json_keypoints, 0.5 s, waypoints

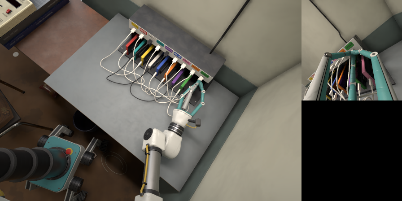R 557 -604 145, 99 -14 6, 1 -31 -95, 0, tips 0 -5 199, 5 -1 196, 1 5 198. Base. Camera 180 -464 841, 32 3 -95, 33 -94 8
{"arm": {"points": [438.2, -586.8, 137.7, 556.7, -600.7, 154.2, 556.9, -606.9, 135.2], "thumb": [0.0, -5.2, 199.3], "index": [4.9, -1.4, 196.4], "middle": [1.3, 5.1, 197.8]}, "base": [0.0, 0.0, 0.000]}

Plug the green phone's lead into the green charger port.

{"arm": {"points": [443.8, -585.9, 140.0, 561.4, -597.8, 170.3, 562.9, -609.0, 127.9], "thumb": [0.0, 14.7, 191.3], "index": [-15.0, -8.5, 188.4], "middle": [20.2, -12.1, 186.8]}, "base": [0.0, -0.1, 0.000]}
